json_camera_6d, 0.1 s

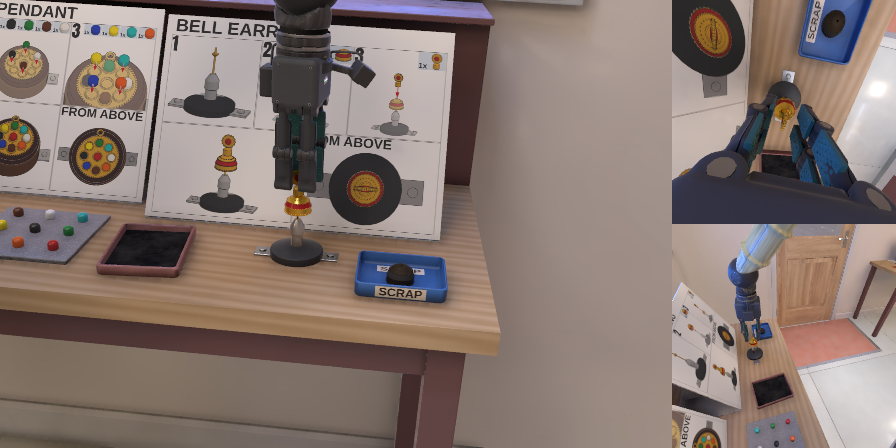R -46 -66 920, -5 92 40, -20 38 -90, 30. Camera 425, 5 -92 -40
{"arm": {"position": [-0.046, -0.066, 0.920], "rotation": [0.979, 0.123, -0.165, -0.200, 0.382, -0.902], "gripper": 0.030}}

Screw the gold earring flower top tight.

{"arm": {"position": [-0.045, -0.089, 0.909], "rotation": [0.979, 0.122, -0.165, -0.200, 0.383, -0.902], "gripper": 0.070}}
